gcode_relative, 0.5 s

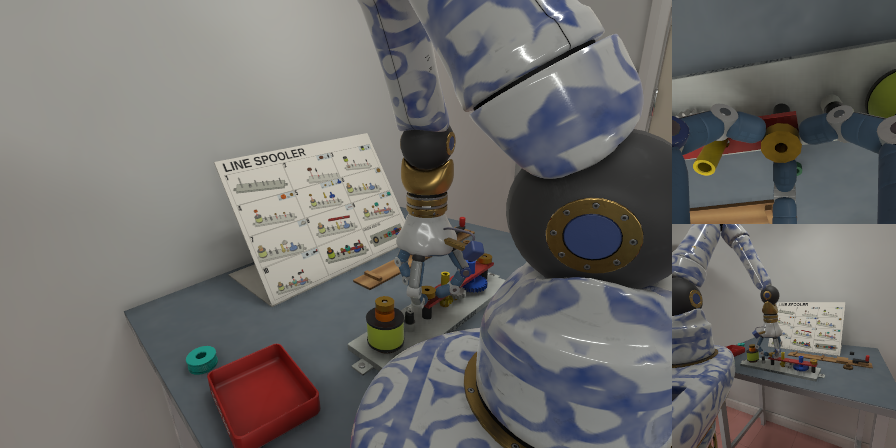R 231 -235 850, 0 0 -100, 89 45 0, 27, tips 0 -23 132, 18 10 132, -17 11 132. Base. Camera 110 297 1185, 43 -83 -35, -90 -43 -8

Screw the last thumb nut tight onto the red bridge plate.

G91 G1 X-0.3 Y-0.5 Z-0.9 A0.1 B-0.1 C-10.2 S7.3
M100 (thumb) 0.0 8.8 -4.6
M100 (index) -11.4 -6.0 -7.0
M100 (middle) 10.0 -6.4 -6.8
